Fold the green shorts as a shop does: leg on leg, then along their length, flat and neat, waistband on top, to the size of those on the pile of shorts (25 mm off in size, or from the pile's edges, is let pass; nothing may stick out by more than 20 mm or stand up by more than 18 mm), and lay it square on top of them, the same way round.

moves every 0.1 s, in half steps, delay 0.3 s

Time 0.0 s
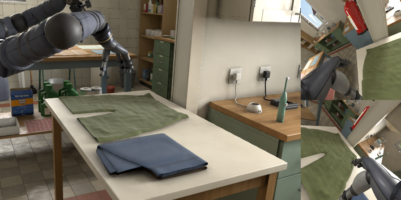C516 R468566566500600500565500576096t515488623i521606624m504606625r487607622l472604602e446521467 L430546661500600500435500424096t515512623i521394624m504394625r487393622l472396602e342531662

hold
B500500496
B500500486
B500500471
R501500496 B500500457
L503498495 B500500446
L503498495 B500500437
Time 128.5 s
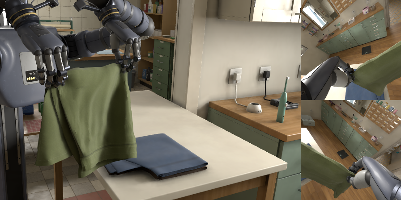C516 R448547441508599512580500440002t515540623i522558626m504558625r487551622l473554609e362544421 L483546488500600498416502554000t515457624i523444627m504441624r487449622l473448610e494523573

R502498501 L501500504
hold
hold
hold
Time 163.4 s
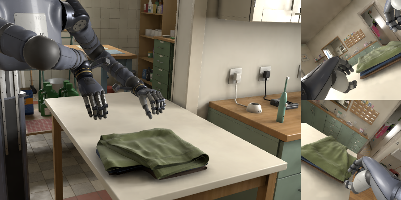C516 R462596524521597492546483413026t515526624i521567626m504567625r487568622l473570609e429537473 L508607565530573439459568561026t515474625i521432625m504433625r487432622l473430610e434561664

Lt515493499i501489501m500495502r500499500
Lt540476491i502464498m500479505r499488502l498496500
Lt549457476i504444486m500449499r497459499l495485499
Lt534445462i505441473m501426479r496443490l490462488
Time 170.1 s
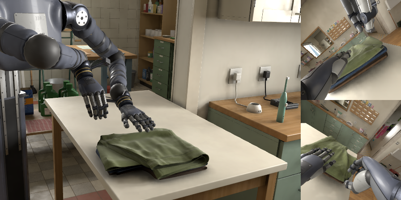C516 R462595524521597492546483413026t515526624i521567626m504567625r487568622l473570609e429536473 L491621533521590461458544579029t555396574i526357597m504347602r482355597l460378586e461567648

R511494456499484498500t500496500i500504500m500504500r500504500l500504500e474490449 L531496477
R511492454499482498500t500497500i500503500l500503500 L535496476
R512492451500482500500t500496500i500504500m500503500r500503500l500504500 L537494476
R515492446500480500500t500496500i500504500m500504500r500504500l500504500 L539496475
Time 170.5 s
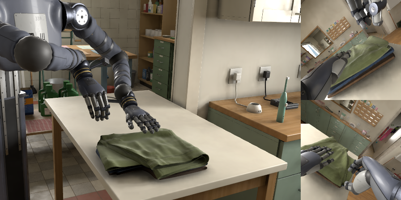C516 R464595518521598493552483416032t515523624i521570626m504571625r487571622l473573609e426536466 L495621530519590461458543580029t555396574i526357597m504347602r482355597l460378586e465567645

R514494445500478500500t500496500 L540496473
R515494440502478499500t500495500i500504500m500505500r500505500l500504500 L542496470
R517494438502476499500e448462443 L542498470
R516494436500476500500t500495500i500506500m500505500r500506500l500505500 L542500472
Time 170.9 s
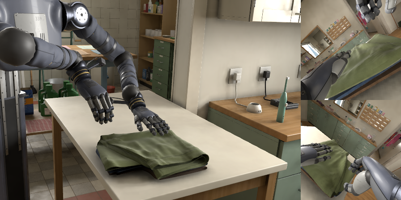C516 R467593506522598497565483426042t515518624i521576626m504575625r487576622l472578609e419531454 L504620524519590461458543580029t555396574i526357597m504347602r482355597l460378586e471567640

R516494434500476500500t500497500i500503500r500503500 L546500469
R518496433500474500500t500494500i500506500m500506500r500506500l501504500 L549500466
R519498431500474500500t500497500i500503500m500503500r500503500l500503500e437470457 L551500466502500499500
R519498429500474500500t500493500i500507500m500507500r500507500l500505499e438470462 L551502466
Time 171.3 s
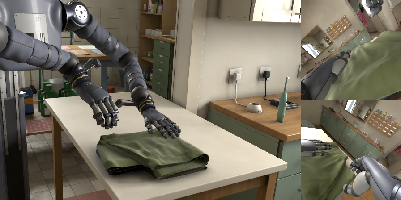C516 R471592493522598501577483438053t515513624i521581626m504581625r487582622l472584609e408523441 L513620518519590461458543580029t555396574i526357597m504347602r482355597l460378586e477566633

R519498429502474499500t500496500i500503500m500503500r500503499e442472470 L551502468
R519498429501474498500t500493500i500506500m500506500r500506499l500504499 L544502472
R519502431500472500500t500496500r501503500l500501500 L536504478
R519504431500472500500t500494500i500506500m500506500r501506500l500503499 L521504486
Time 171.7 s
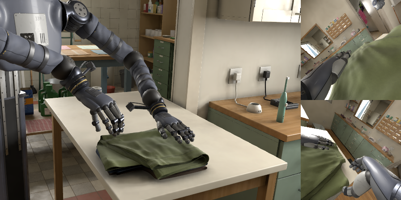C516 R475591478521598505588484455065t515507624i521587626m504587625r487588622l472589609e394517432 L524621511519591462458542580029t555396574i526357597m504347602r482355597l460378586e484564624

R519502431502474499500r500504500l500504499 L511504493501500502500
R518504433502474499500t500495500i500505500m500505500r500505500l500506498e492466500 L505508497
R518504435500474500500t500496500m500504500r500504500l500505498e515458510 L503510497
R519506437500476500500t500496500i500504500m500504500r500504500l500504498e527454518 L499514498
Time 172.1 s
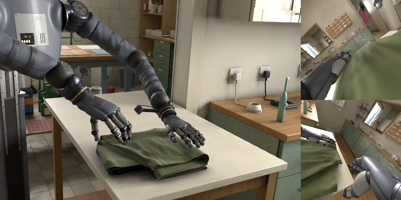C516 R479592463519598510595484474078t515501624i521593626m504593625r488594622l472592608e385512428 L531621506519591462458542580029t555396574i526357597m504347602r482355597l460378586e488563616

R518504442499478498500t501496500i499504500m500504500r500504500l500504498e540454525 L502514499
R514504453499482498500t501497500m500504500r500504500 L500516500
R511502462500486500500t500498500i500502500 L500512500499500498500
R508504467500488500500t500499500e517502508 L500510500
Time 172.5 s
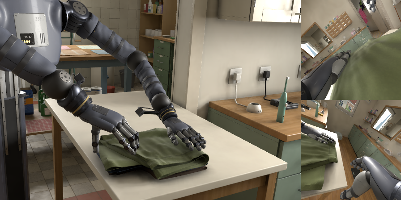C516 R483593448517598513598484492089t514495624i522599626m504598625r488599622l472598606e387504430 L532624506518591462458542580029t555396574i526357597m504347602r482355597l460378586e489563615

R509506464500486500500t500498499i500502499m500502500r500502500l500502499e508520500 L502510499
R512510458500484500500e508530498 L499514498
R513510453500482500500t500497499i500503499m500503500r500503500l500503499 L499518498
R513508455500484500500 L500518500
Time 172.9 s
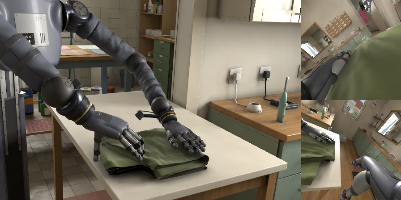C516 R485594440516598515599483503095t515492624i521602625m504602625r488602622l472601604e394499434 L532626506519591462458542580029t555396574i526357597m504347602r482355597l460378586e488565614

R512508460500484500500t500497499i500506498m500503500r500503500l500502499e513540503 L501516502
R511506464500486500500e508546500 L500514500
R505506472500490500500t500499500 L500512500502500499500
R503504487
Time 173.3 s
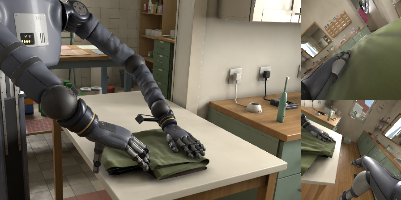C516 R488596430514598517597483516096t515489623i521603625m504605625r487606622l472602603e397506434 L532630505519591462458542580029t555396574i526357597m504347602r482355597l460378586e487567612

hold
hold
hold
Lr501500500
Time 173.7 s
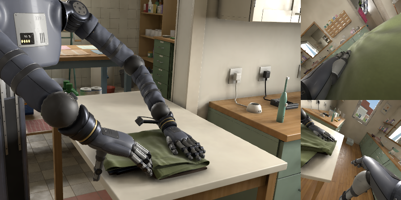C516 R489597426513598518596484522096t515487623i521604625m504606625r487607622l472604602e399513435 L532632505520591463458542581029t555396574i526357597m504347601r482355597l460378586e486568611

Li501500500
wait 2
L500494500r499500500
L500488500
L500484500500498500500
